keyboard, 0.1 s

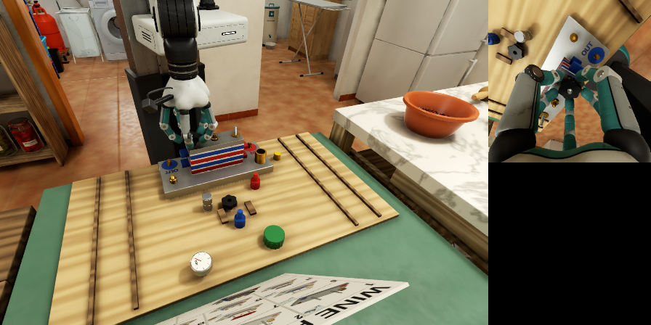R -120 338 516, 0 100 0, -4 0 100, 43, tips 0 -30 147, 28 -9 146, 17 23 146, -17 24 146, -28 -9 146. Base. Camera 481, 2 63 78, 100 -3 0

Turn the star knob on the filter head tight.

> x10 thumb 0 1 0 index -1 0 0 middle 0 -1 0
